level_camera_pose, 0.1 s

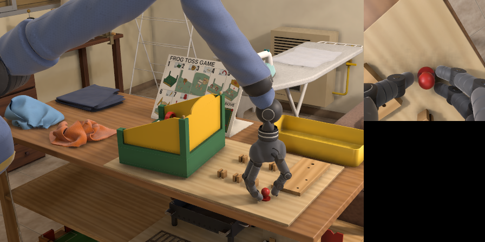R 231 772 1402, -1 100 0, -97 -1 -22, 33, tips 0 -28 175, 15 28 177, -15 28 177. Base. Camera 807, -1 35 94, 100 4 0
R558693600499600500403499478033t500500500i500500500m500500500 B500500500

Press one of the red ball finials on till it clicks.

R558693600499600500403499478034t500497502i500501501m500501501
